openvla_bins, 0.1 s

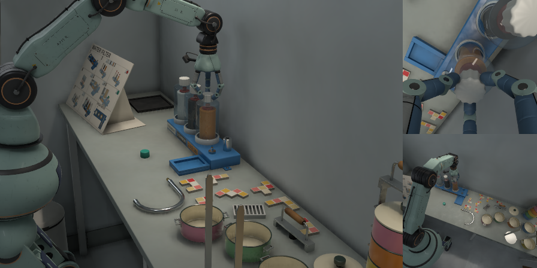R 21 -137 1767, -1 92 39, 88 -17 44, 33, tips 0 -24 146, 21 12 146, -22 13 147. Base. Camera 777, 1 -92 -39

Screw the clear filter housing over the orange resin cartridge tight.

129 128 128 128 165 144 33 128 128 128 128 128 128 128 128 128 128 128 128
